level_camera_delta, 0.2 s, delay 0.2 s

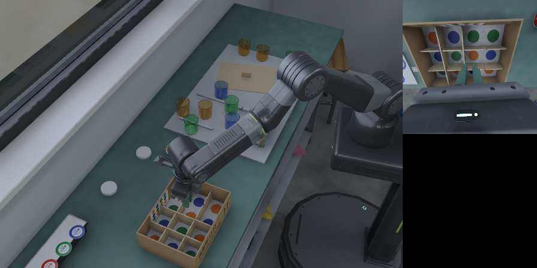R -58 1129 796, 0 100 0, 38 0 92, 12. Base. Camera 2066, -1 72 69, 100 1 0

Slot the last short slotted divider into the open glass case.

R553499571500468500503 B500500500
